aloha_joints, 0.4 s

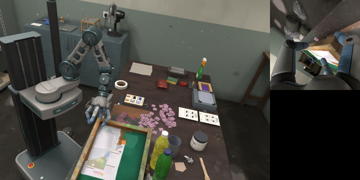R joints -86 56 25 140 42 11 -9, 393 94 132, 32 -58 -75, 88 48 0, 63, tips 0 -41 158, 88 0 154, 0 41 158, -124 0 138. Torso joints 590. Camera 1042 -512 1006, -46 68 -57, 78 62 12
[-1.496, 0.977, 0.443, 2.450, 0.735, 0.197, -0.153, 0.39, 0.000, -0.041, 0.158, 0.088, 0.000, 0.154, 0.000, 0.041, 0.158, -0.124, 0.000, 0.138, 0.590]

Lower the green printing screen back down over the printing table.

[-1.463, 0.992, 0.439, 2.453, 0.736, 0.181, -0.171, 0.40, 0.000, -0.041, 0.157, 0.076, 0.000, 0.157, 0.000, 0.042, 0.158, -0.124, 0.000, 0.138, 0.590]
